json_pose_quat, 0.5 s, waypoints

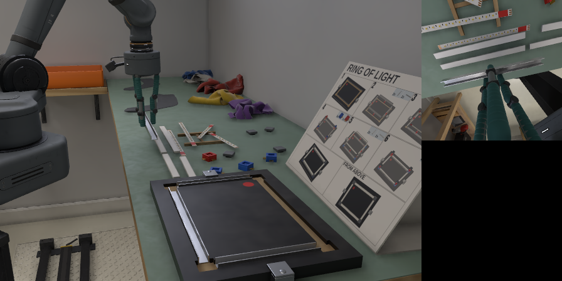R 500 -2 75, 2 0 -100, -25 -97 0, 27. Base. Camera -425 -749 381, 83 47 -30, 50 -87 0
{"arm": {"position": [0.500, -0.002, 0.075], "rotation": [0.000, 0.992, -0.127, 0.008], "gripper": 0.027}, "base": [0.000, 0.000, 0.000]}

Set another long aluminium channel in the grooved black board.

{"arm": {"position": [0.421, -0.181, 0.082], "rotation": [0.016, 0.991, -0.129, 0.023], "gripper": 0.019}}
